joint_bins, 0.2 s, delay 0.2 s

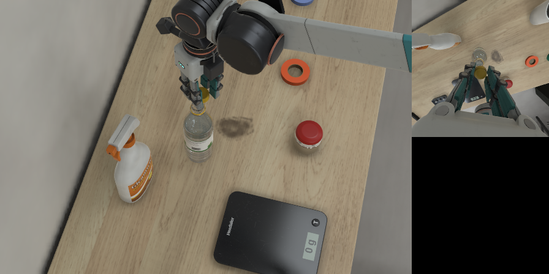R joints 18 37 115 0 90 -161, 695 -217 272, 0 0 -100, -60 -80 0, 29. Torso joints 208. Camera 505 456 1417, 12 -45 -89, -97 -26 0

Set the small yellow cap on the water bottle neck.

128 129 127 128 129 128 0 128
